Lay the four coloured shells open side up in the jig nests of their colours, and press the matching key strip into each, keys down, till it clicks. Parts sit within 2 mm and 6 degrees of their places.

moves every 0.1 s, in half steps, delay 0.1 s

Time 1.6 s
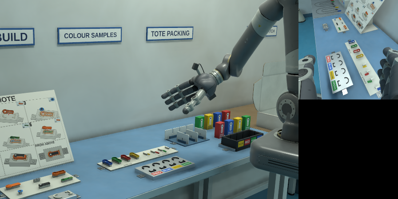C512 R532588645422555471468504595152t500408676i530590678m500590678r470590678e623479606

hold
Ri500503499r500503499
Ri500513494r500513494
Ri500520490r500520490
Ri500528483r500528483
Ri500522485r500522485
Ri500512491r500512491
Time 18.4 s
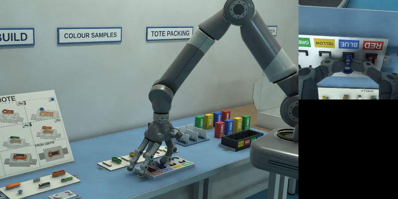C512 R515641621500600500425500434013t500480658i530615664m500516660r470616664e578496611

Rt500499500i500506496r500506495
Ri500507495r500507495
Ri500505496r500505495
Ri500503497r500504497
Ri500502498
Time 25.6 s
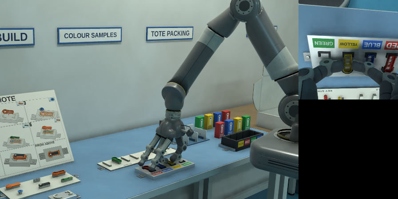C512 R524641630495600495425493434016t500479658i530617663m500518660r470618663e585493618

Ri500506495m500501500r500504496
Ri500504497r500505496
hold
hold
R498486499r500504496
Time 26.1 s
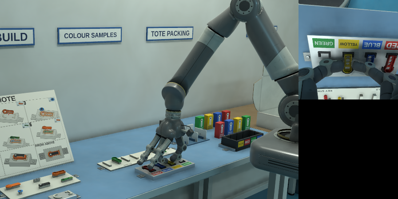C512 R524641630495600495425493434017t500479658i530624657m500519660r470622659e585493618

R492474500
R472468502
R446472504r500504496
R420480507
R408490507
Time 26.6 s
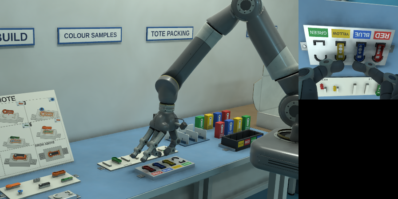C512 R516634630495600495426493434017t500479658i530624657m500519660r470621660e586492617

R401496507e442538505
R399500508499500502500e440544504
R400502506
R403504507
R414506507
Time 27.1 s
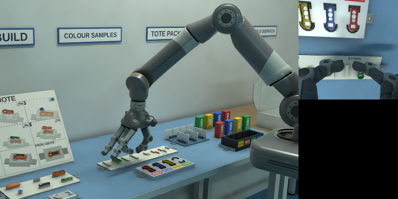C512 R485634633496600495426493434017t500479658i530624657m500519660r470621660e567507619

R429510505
R451512503
R470514503
R487508500
hold
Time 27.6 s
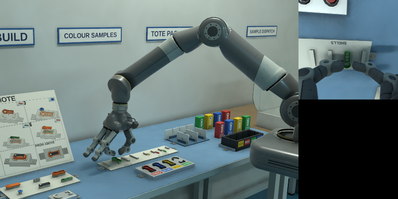C512 R473637634495600495426493434017t500479658i530624657m500519660r470621660e559516620

hold
hold
R501508503499500502500
R501516503
R501520503
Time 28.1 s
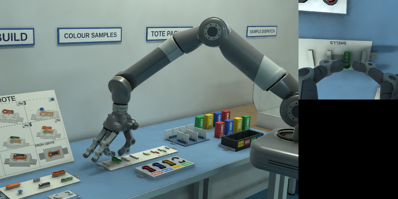C512 R473639634494600495426492434017t500479658i530624657m500519660r470621660e559516620

R500518500
R500512500
R500508500
hold
hold
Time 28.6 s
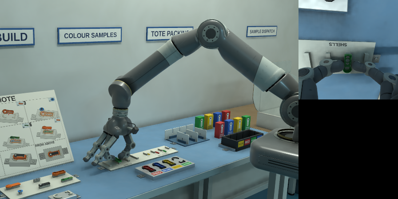C512 R473642634494600495426492434017t500479658i530624657m500519660r470621660e558517621

Rt500504500m500496500r500503497
Rt500505500m500495500
Rm500495500
Rt500504500m500495500
Rt500499499m500498499
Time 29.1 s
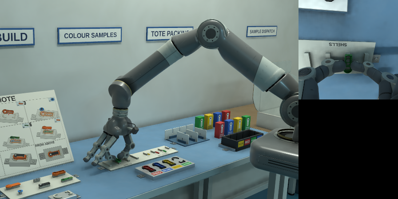C512 R473642634494600495426492434009t500483658i530624657m500515660r470620661e558517621

Rt500499499i500496503r500502498
Ri500494505r500501499
Rt500502499i500494505m500498499r500500499
Ri500495504r500501499
hold
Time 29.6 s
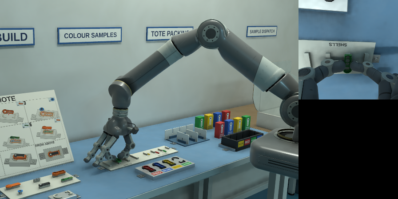C512 R473642634494600495426492434009t500482658i530619662m500514660r470617664e558517621

hold
R502488501t500501500r500503497
R508476500i500499501
R529468503
R553470504
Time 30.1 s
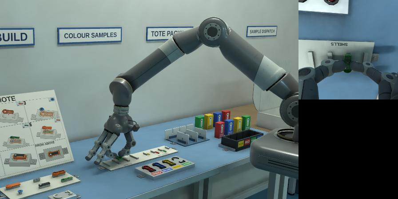C512 R475638634494600495426492434009t500482658i530616664m500514660r470614666e559516620

R575478507
R592488508
R598494508
R598498508
R598500508
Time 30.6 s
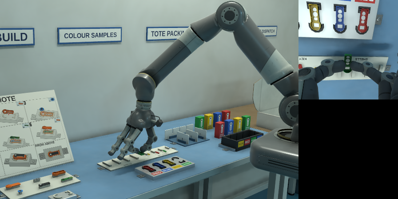C512 R501634636493600495426492434009t500482658i530616664m500514660r470614666e577499620

R596502507
R598504508
R596506509
R584506507
R568510504
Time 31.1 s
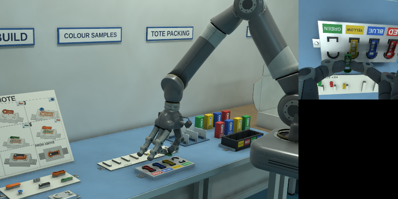C512 R527635638493600495426491434009t500482658i530616664m500514660r470614666e591490620

R547514502
R529514503
R512508502
hold
hold
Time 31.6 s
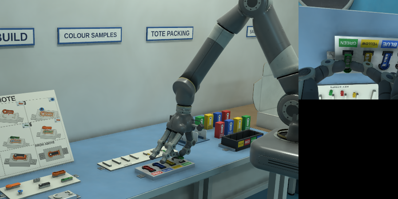C512 R534638638494600495426492434009t500482658i530616664m500514660r470614666e593490620

R500506500
R500512500
R500512500501500498500
R498510499
R498508499
R500506500r500505496
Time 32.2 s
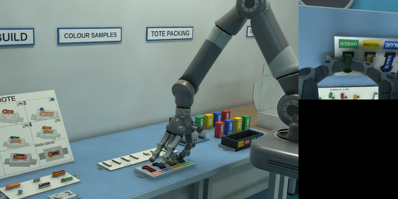C512 R534641638495600495426493434009t500482658i530616664m500514660r470614666e591491621

Rm500499500r500502499
Rt500499500m500501500r500501500
Rt500497500m500502500
Rt500496500m500504500r500499501
Rt500498500i500502498m500504500r500502498
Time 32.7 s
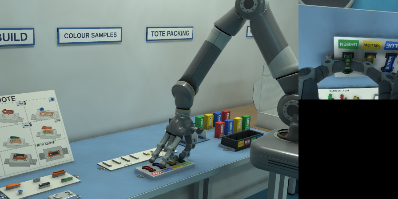C512 R534641638495600495426493434010t500481658i530616664m500515660r470615666e591491621

Rt500499500i500506496r500507495
Ri500507494r500509493
Ri500506495r500508494
Ri500504497
Ri500503498r500503497
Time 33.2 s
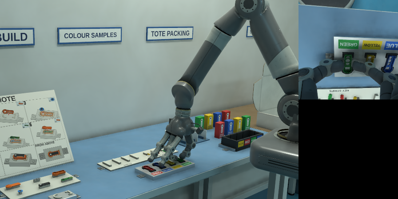C512 R534641638495600495426493434017t500479658i530622659m500519660r470623659e591491621

hold
Rr500502498
R500498500r500504496
R499486502500502500500i500501499
R497474503500506500500t500496500m500504500
